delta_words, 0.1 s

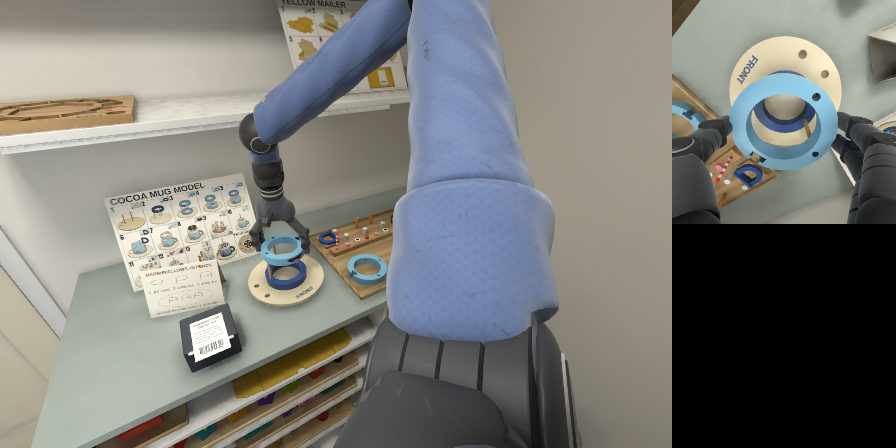R -163 519 708, 3 100 8, -98 2 20, 123, tips 0 -75 177, 15 71 178, -15 71 178. Base. Head -60 32. Camera 663, 0 53 85, 100 0 0

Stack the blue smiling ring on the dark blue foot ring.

R down 27 away 1 close 15t500533501i500474501m500474501 B500500500
